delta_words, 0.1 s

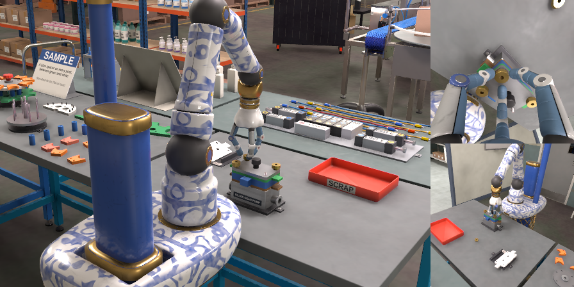R 106 641 1582, 0 100 0, 93 0 -36, 29, tips 0 -23 147, 19 11 146, -20 11 146. Base. Camera 784, 0 36 93, 100 -1 0

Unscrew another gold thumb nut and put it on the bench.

R down 2 cw 30 open 1t500500500i499500500m501500500 B500500500
